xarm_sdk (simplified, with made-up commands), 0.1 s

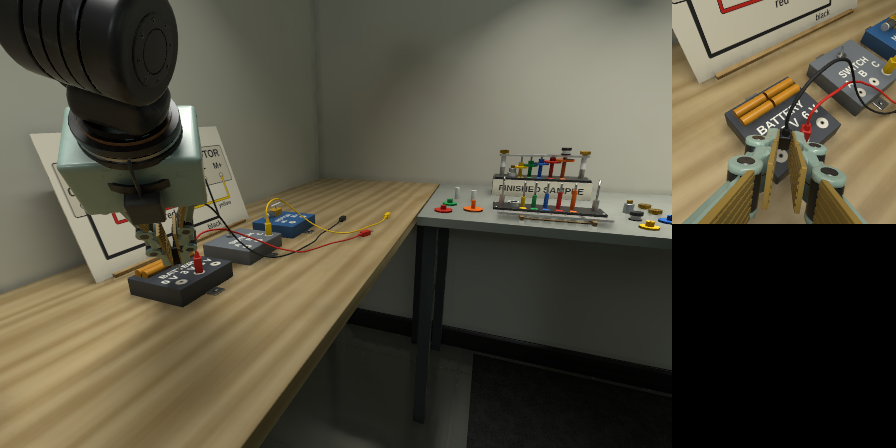R 952 -202 97, 45 -50 -74, -74 -67 0, 12. Camera 534 167 283, 36 -89 -29, -93 -37 -2
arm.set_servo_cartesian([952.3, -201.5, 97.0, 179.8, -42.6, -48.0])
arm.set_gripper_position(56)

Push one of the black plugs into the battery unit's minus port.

arm.set_servo_cartesian([951.1, -200.6, 89.0, 180.3, -43.9, -47.3])
arm.set_gripper_position(0)
